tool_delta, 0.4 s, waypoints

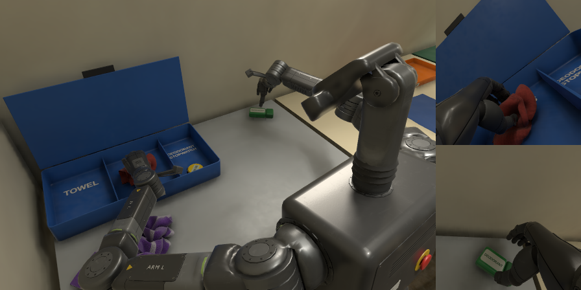R 170 687 1151, -14 99 9, 3 -9 100, 70, tips 15 5 124, 21 89 125, 4 89 125, -13 90 121, -28 91 108. L -297 733 775, -28 81 52, 38 59 -71, 23, tips 15 -28 124, 21 -66 125, 4 -67 125, -13 -65 122, -28 -71 110. Base. Camera 777, -2 64 77, 100 3 0

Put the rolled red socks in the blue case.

R500500500500500500501t500500500i500500500m500500500r500500500l500500500 L500500500500500500490t500490497i500502499m500501499r501502500l500506499 B500500500
